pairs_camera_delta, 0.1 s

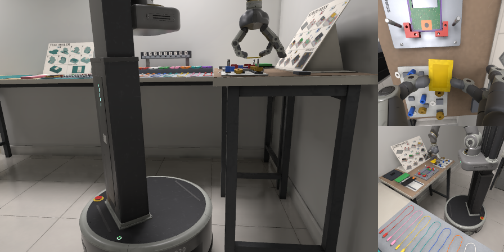R 261 -279 1015, 6 97 25, 98 -1 -20, 43, tips 0 -36 159, 30 108 169, 0 30 160, -30 108 169. Base. Camera 909, -2 -97 -26

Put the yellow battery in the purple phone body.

position x=-1 y=-19 z=+51 rotation rx=+0.0 ry=-1.5 rz=-0.4 grip=-15 thumb thumb_x=+0 thumb_y=+4 thumb_z=-1 index index_x=+0 index_y=-8 index_z=+5 middle middle_x=+0 middle_y=-5 middle_z=-2 ring ring_x=+0 ring_y=-8 ring_z=+5 | base forward=+0 left=+0 turn_left=+0.0
